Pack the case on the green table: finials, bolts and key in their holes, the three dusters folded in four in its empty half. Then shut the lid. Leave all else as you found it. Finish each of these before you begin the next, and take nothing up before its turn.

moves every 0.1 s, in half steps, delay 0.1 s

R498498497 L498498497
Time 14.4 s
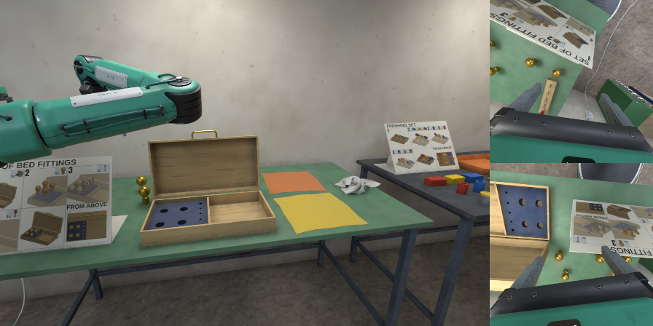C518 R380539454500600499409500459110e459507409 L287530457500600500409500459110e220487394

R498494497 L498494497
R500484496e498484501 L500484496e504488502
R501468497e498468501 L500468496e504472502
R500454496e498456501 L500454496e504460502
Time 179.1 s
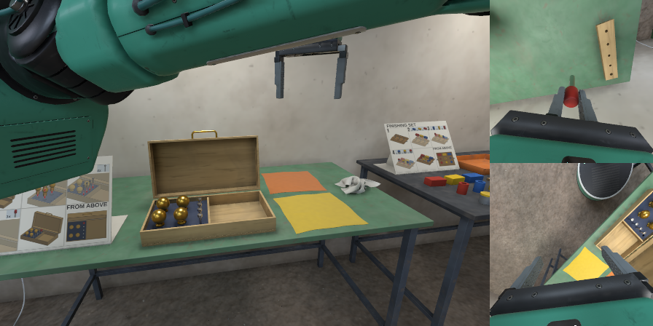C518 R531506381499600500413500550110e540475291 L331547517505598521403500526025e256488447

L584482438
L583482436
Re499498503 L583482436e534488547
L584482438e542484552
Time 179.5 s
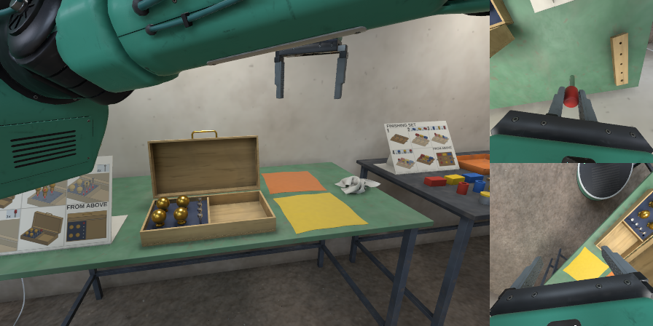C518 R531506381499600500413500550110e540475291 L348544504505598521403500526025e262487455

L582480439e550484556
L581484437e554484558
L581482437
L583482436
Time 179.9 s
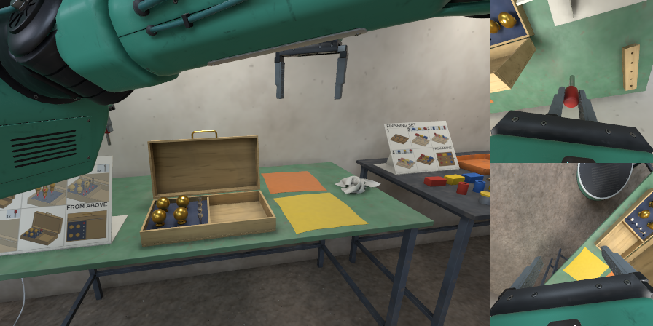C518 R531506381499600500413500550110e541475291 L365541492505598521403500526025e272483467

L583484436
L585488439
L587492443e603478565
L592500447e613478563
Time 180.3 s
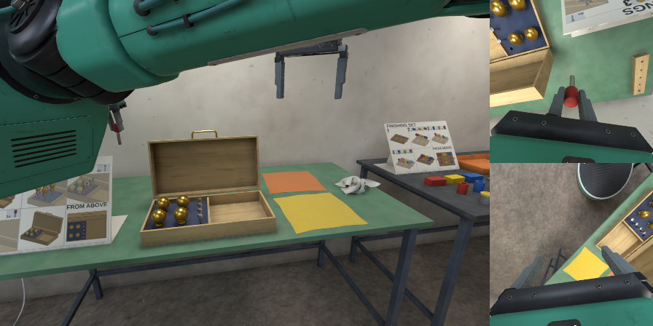C518 R531506381499600500413500550110e540475291 L383538479505598520403500526025e291480481

L591508452e618486556
L592516458e623494548
L593520460
L594524462
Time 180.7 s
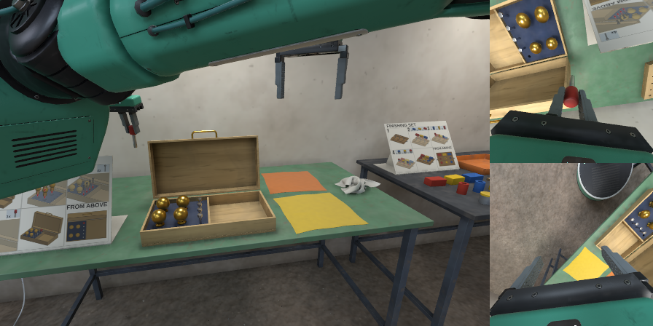C518 R531506381499600500413500550110e540476291 L402540470505598520403500526025e316477491

L592524463
L592522463
L591522464e616510507
L590528467e610512502
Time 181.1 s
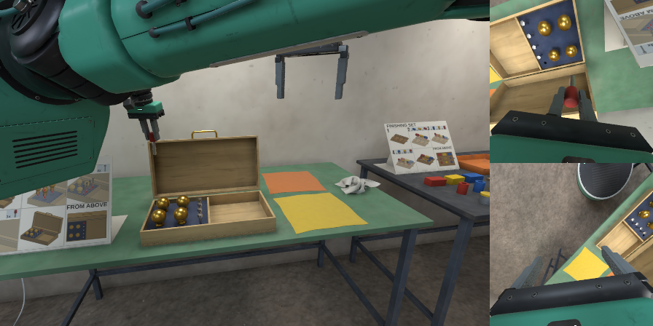C518 R531506381499600500413500550110e540476291 L422546462505598520403500526025e341480495

L588536475
L579550495
L567562517
L551574536
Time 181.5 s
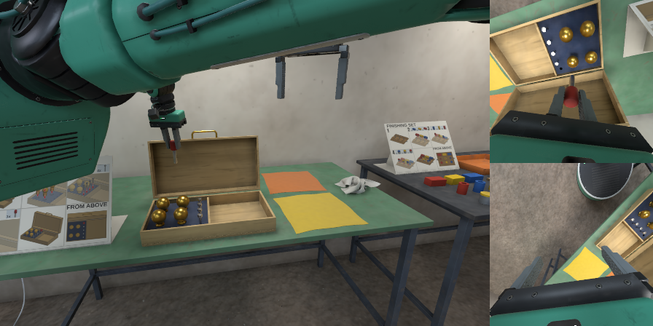C518 R531506381499600500413500550110e540476291 L440555459505598520403499526025e359486494

L539578546e523542495
L530582552e522540493
L529582550
L523590544
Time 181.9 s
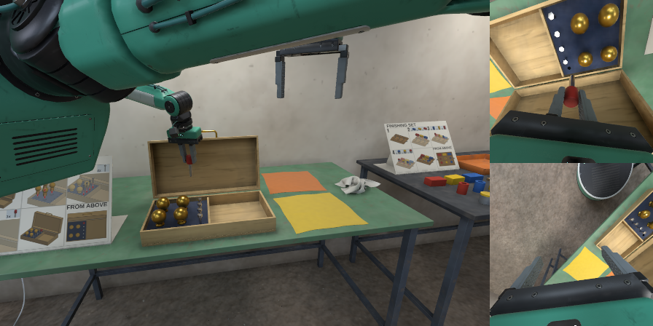C518 R531506381499600500413500550110e540476291 L449572468505598520403500526025e364495492

L516590537
L504590526
L495582515e508546490
L493566507e509532492
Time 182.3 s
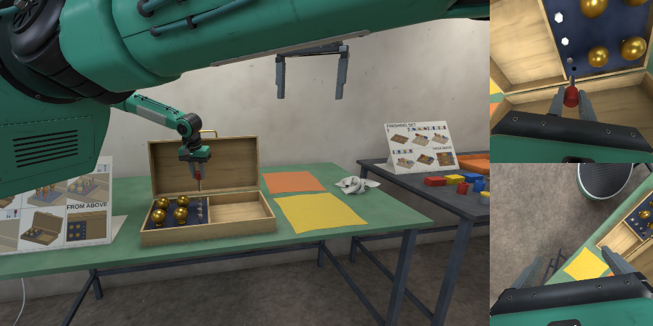C518 R531506381499600500413500550110e540475291 L453590475505598520403500526025e367506490

L495546503
L496522500
hold
hold
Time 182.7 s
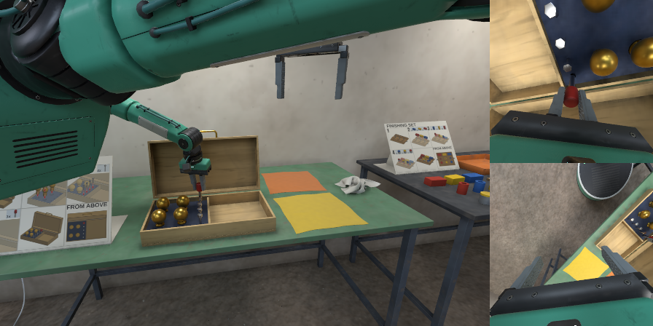C518 R531506381499600500413500550110e540476291 L452599475506598520403500526025e367509490

hold
hold
L496498500
L494498502
hold
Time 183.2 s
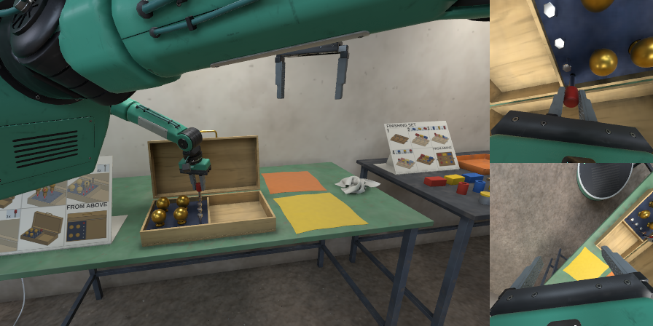C518 R531506381499600500413500550110e540476291 L452599475506598520403500526025e367509490

hold
hold
L497500499
L497502499
L497504499
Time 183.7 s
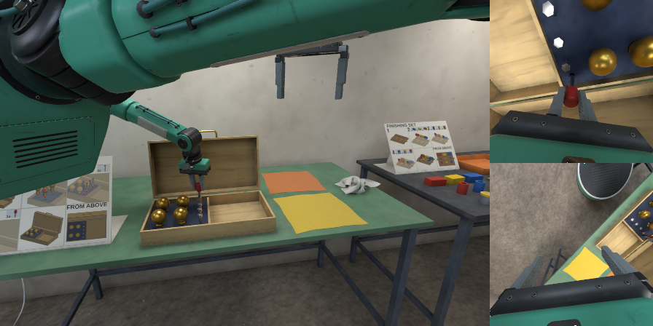C518 R531506381499600500413500550110e540476291 L452599475506598520403500526025e367509490

L499504498
L499504498
hold
L497500499
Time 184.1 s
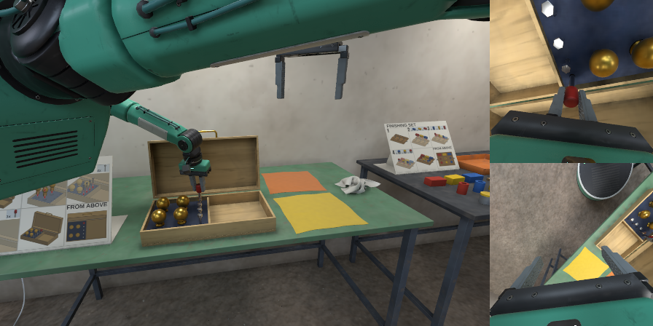C518 R531506381499600500413500550110e540476291 L452600475506598520403500526025e367510489

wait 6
L496500500
L496502500
L497504499
L497506499
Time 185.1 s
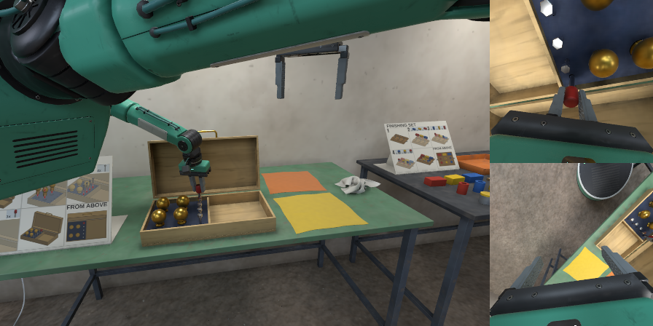C518 R531506381499600500413500550110e540476291 L452601476506598520403500526025e367510489

L497506499
hold
L497500499
hold
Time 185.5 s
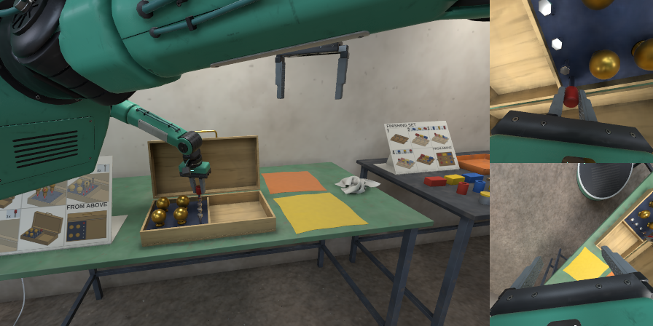C518 R531506381499600500413500550110e540476291 L452602476506598520403500526025e367511489

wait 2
L499502498
L499508498
L497518499
L498522501
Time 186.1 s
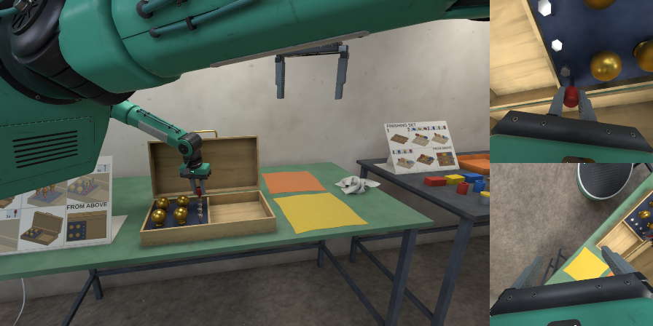C518 R531506381499600500413500550110e540476291 L452604475506598520403500526025e367512489

L497520499
L497512499
L497506499
L497500499
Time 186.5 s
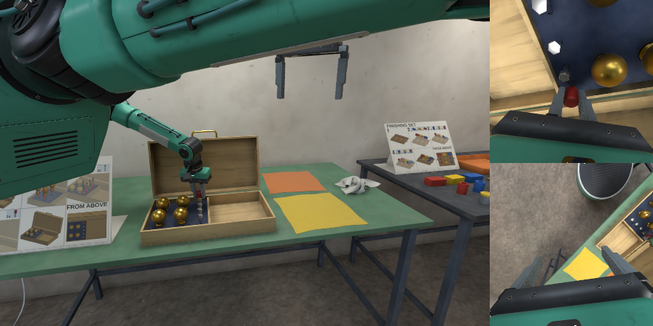C518 R531506381499600500413500550110e540476291 L452608476506598520403500526025e368515488

hold
hold
L497498499500500500511
hold
hold
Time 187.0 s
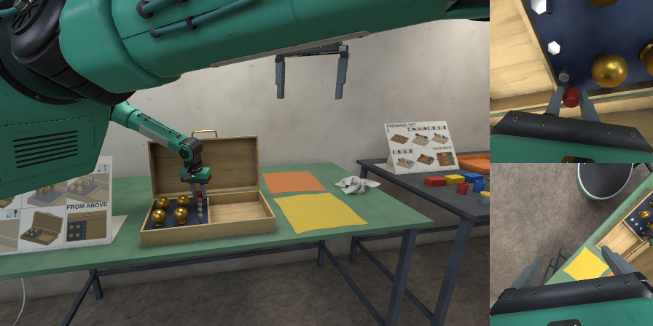C518 R531506381499600500413500550110e540476291 L452608476506598520403500526036e368515488

hold
hold
hold
L497484499500500500504
L498466497e503478505
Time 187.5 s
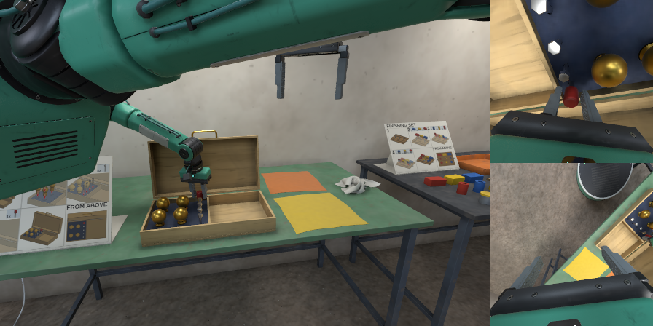C518 R531506381499600500413500550110e540476291 L452607475505598520403500526036e368514488

L497446495
L497432492
L495420489500502500500
L494416480500504500500e495452510
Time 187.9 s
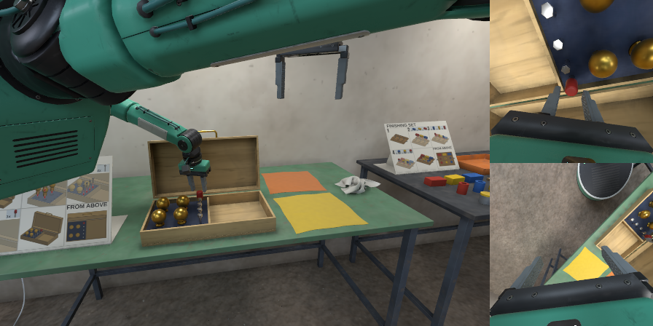C518 R531506381499600500413500550110e540476291 L452596475506598520404500526040e366507490

L486422464498510501500
L483430447497516502500
L479440433495522503500
L477448427493524504500e504472502
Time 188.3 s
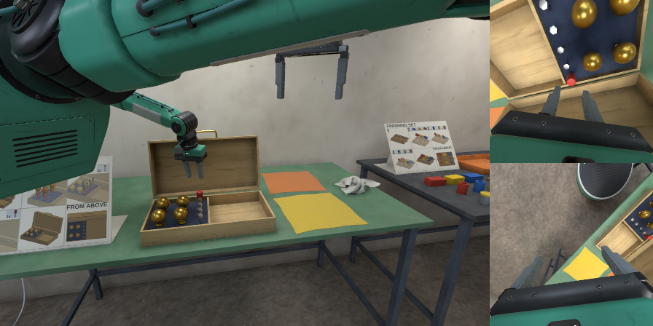C518 R531506381499600500413500550110e540475291 L450580466507598518406500535040e364499492

L475454423493524504500e504474502
L475458419493526504500e507480500
L475464416493526504500e513484499
L475470416493526504500e523486495
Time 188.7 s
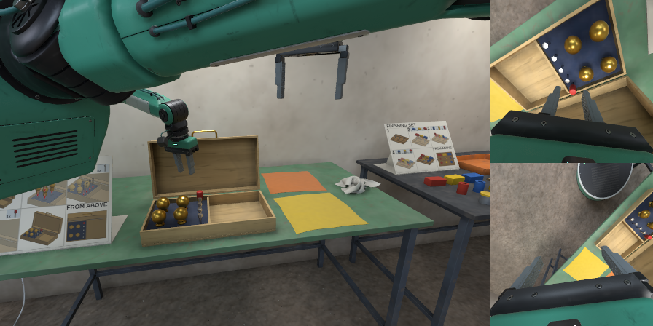C518 R531506381499600500413500550110e540475291 L445571450507599513414499551040e366494492

L476478421495524503500
L480480427495524503500
L483486442495518503500
L486490459497512502500
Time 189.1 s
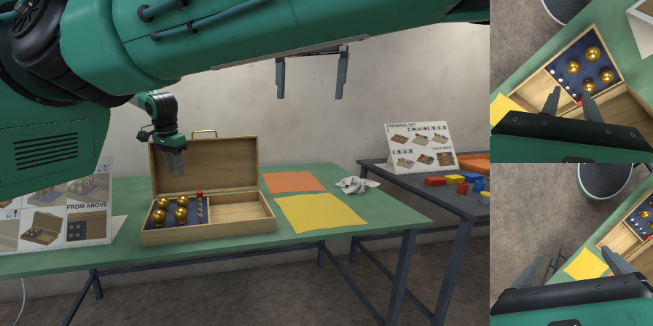C518 R531506381499600500413500550110e540476292 L441566434506600508424500565040e370492491

L491494478498506501500
hold
hold
hold
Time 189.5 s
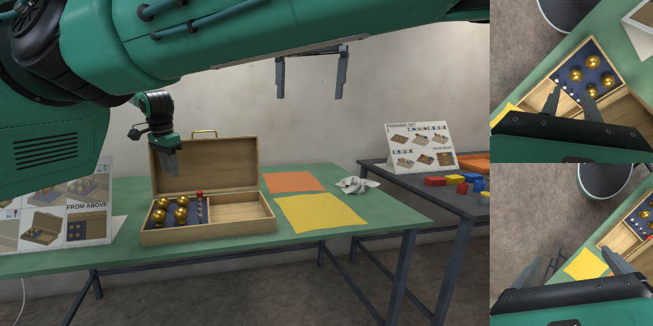C518 R531506381499600500413500550110e540476292 L440566431506600507427500568040e372492491

B500499500
B500496502
B501491506
B501485509
B502480512
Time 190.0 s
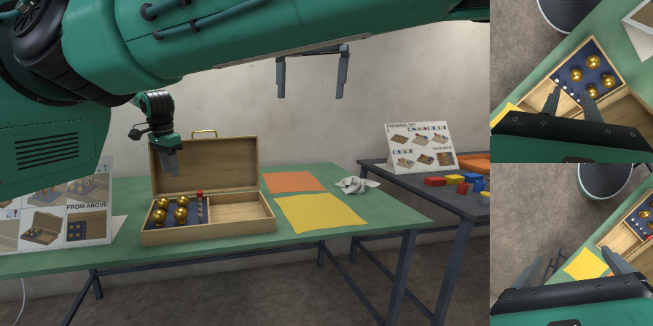C518 R533506382500600500413500549110e544476292 L440566430506600507426500567040e373492489

B502475515
B502471518
B503467520
B504462523
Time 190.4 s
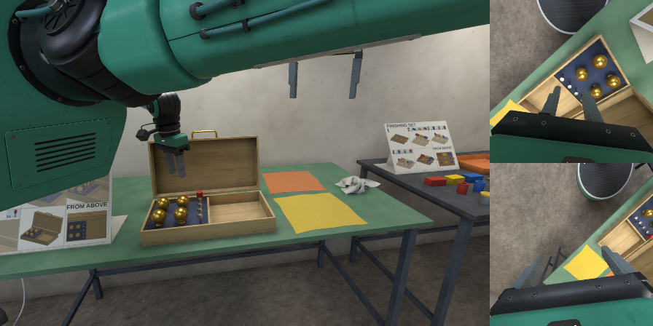C518 R541506384499600500411500545110e557476295 L447566428505600507423500564040e376493483

B504457526
B504453528
B505450531
B505446533
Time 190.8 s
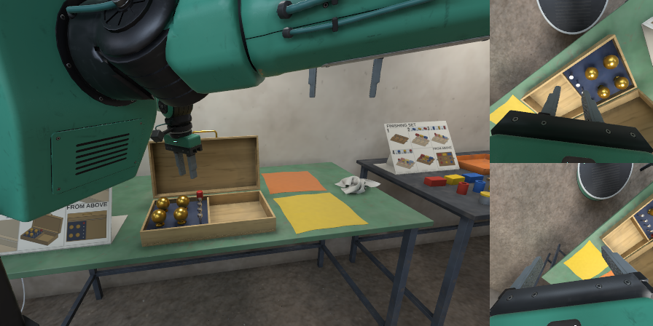C518 R555506388499600500407500538110e579476301 L457566425505600507418500558040e383493474

B505443535
B506439537
B507437538
B507435540
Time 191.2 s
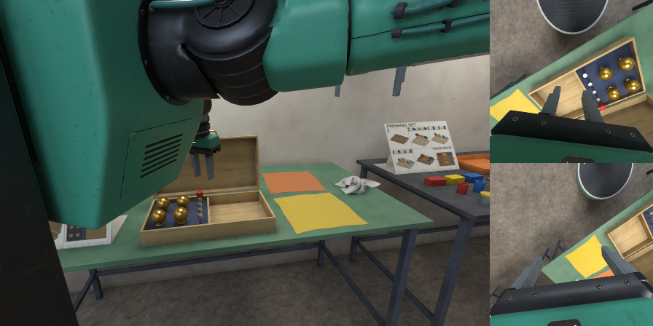C518 R572506395499600500404500528110e605476312 L471566422504600508413500549040e393493463

B507433541
B507431542
B507429543
B507427544
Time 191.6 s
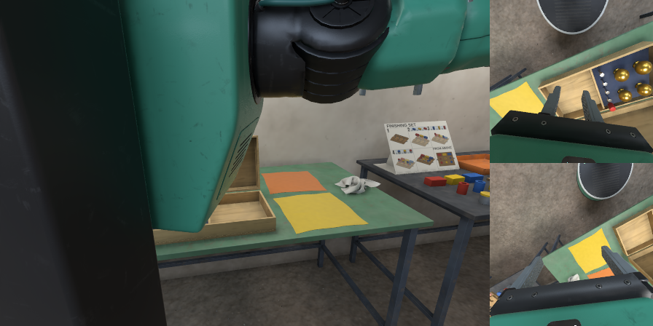C518 R591506406500600499401500517110e635476327 L488566420503600508408500538040e405493451

B508427544
B508427545
B508427545
B508427545
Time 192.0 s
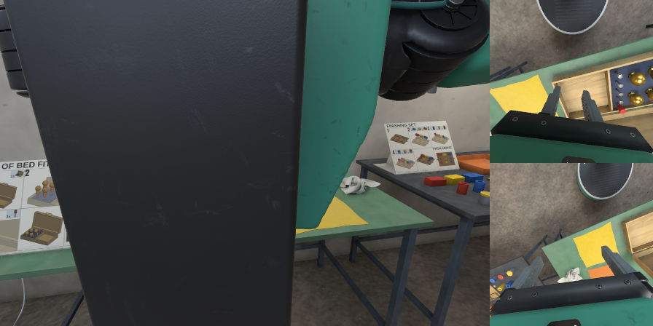C518 R610506420499600499400499504110e663476348 L506566421502600508403500526040e420493441

B508428544
B508429543
B507430542
B507432542
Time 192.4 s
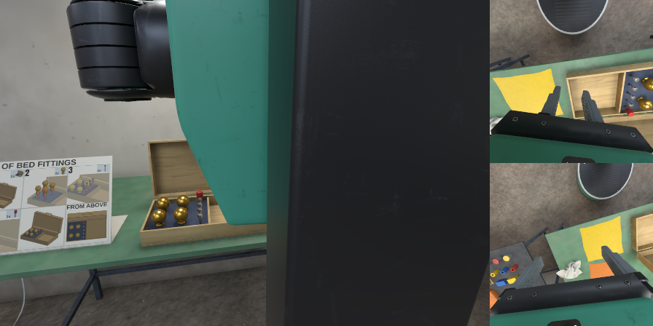C518 R627506436500600499400500491110e689476371 L523566424501600509401500514040e435493433

B507434540
B507436539
B506439537
B505443536
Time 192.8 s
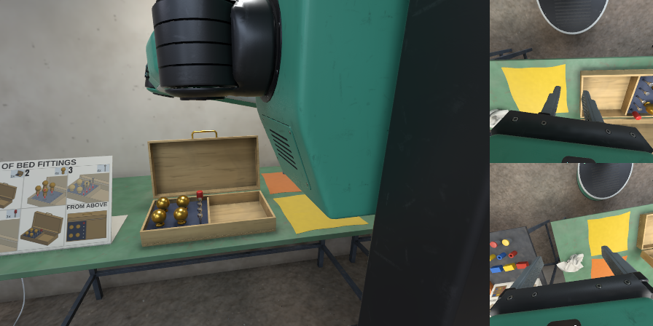C518 R640506452500600499402500479110e709476394 L539566428500600509400500502040e450493427

B505445534
B505449531
B505452528
B504456526
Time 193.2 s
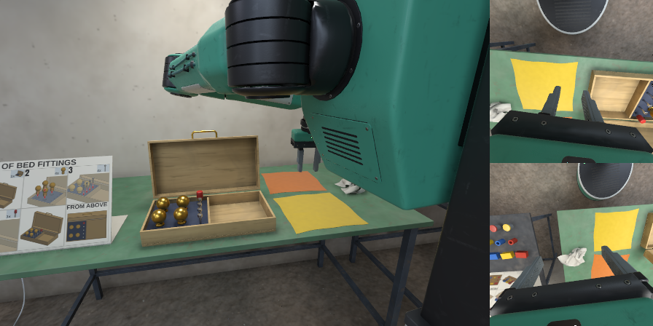C518 R650506467500600499405500470110e723476415 L551566433499600509400500493040e462492424

B504461524
B503466522
B502470519
B502474516
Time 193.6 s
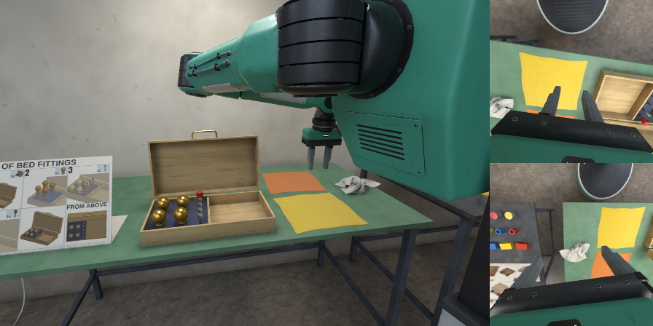C518 R656506478500600499407499464110e732476430 L560566437498600508401500486040e471492422

B502479512
B501484509
B501490506
B501495504
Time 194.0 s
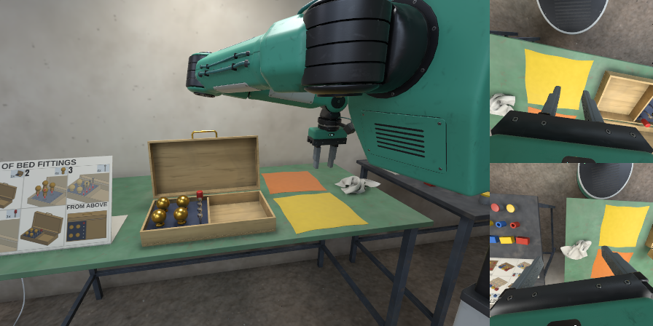C518 R659506483500600499408499461110e736476437 L564566440498600508402499483040e475492421

hold
hold
hold
hold
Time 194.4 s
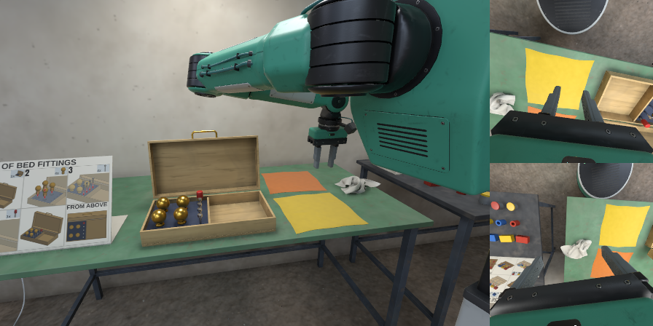C518 R658506484500600499408500460110e736476438 L564566440498600508402500482040e475492421

hold
hold
hold
hold
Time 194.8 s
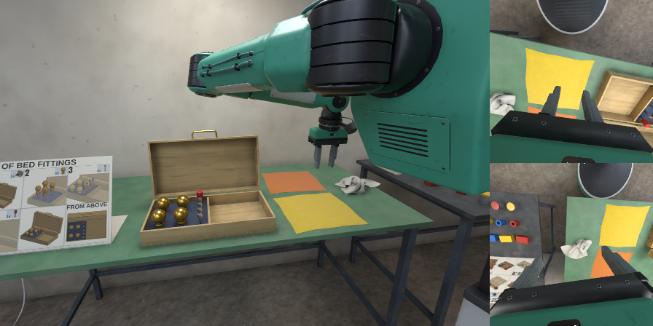C518 R659506484500600499408499460110e736476438 L564566440498600508402500482040e475492421

hold
R494500494499502503500
R487500491496506505500
R479502490492508510500
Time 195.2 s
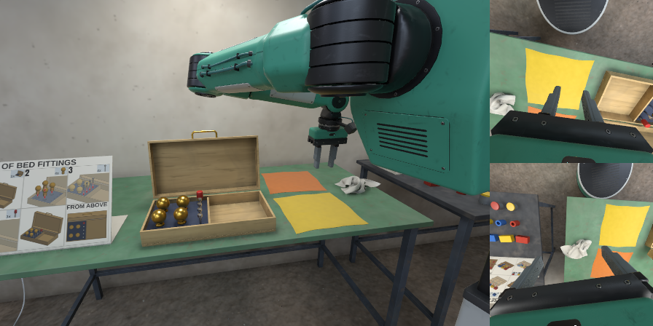C518 R658506484499600499408498461110e736476438 L564566440498600508402500482040e475493421

R472502485489512512500
R462504481486516516500
R455502477483522518500
R446500475478526521500
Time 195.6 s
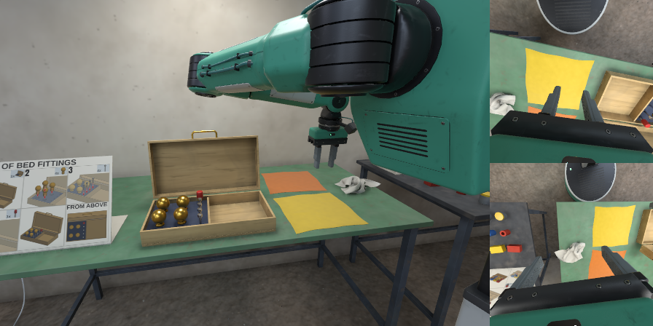C518 R651507481489599490405487471110e735475439 L564566440498600508402500482040e475493421

R440496472472530523500
R433492469466534524500
R428486468459540526500
R423480468453546527500
